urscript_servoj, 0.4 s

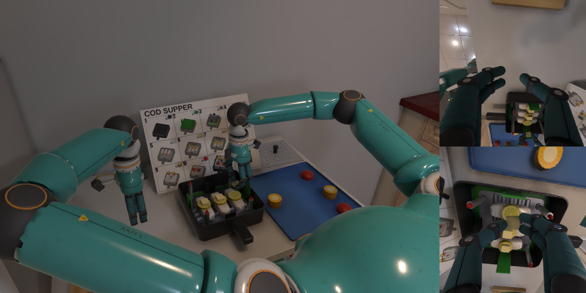R joints 119 40 -89 81 -73 82 57, 528 -28 104, 0 0 -100, -99 -13 0, 19, tips 0 -18 145, 12 18 146, -12 18 146. L joints 135 85 -110 105 -67 82 36, 467 306 164, 0 0 -100, 100 -8 0, 24, tips 0 20 145, 12 -20 147, -12 -20 146. Torso joints 438. Base. Camera -142 393 712, 75 -40 -52, -47 -88 0
servoj([2.0804, 0.6989, -1.5560, 1.4125, -1.2735, 1.4316, 0.9873]) # right
rq_move(217) # right
set_thumb([0.000, -0.018, 0.145]) # right
set_index([0.012, 0.018, 0.146]) # right
set_middle([-0.012, 0.018, 0.146]) # right
servoj([2.3499, 1.4830, -1.9176, 1.8376, -1.1609, 1.4230, 0.6313]) # left
rq_move(207) # left
set_thumb([0.000, 0.020, 0.145]) # left
set_index([0.012, -0.020, 0.147]) # left
set_middle([-0.012, -0.020, 0.146]) # left
set_torso([0.438])
set_base([0.000, 0.000, 0.0000])

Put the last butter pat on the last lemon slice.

servoj([2.0579, 0.6797, -1.5830, 1.4093, -1.2938, 1.3835, 1.1786]) # right
rq_move(248) # right
set_thumb([0.000, -0.010, 0.142]) # right
set_index([0.012, 0.014, 0.145]) # right
set_middle([-0.012, 0.012, 0.145]) # right
set_thumb([0.000, 0.021, 0.145]) # left
set_middle([-0.012, -0.019, 0.146]) # left
set_base([0.000, 0.000, 0.0001])
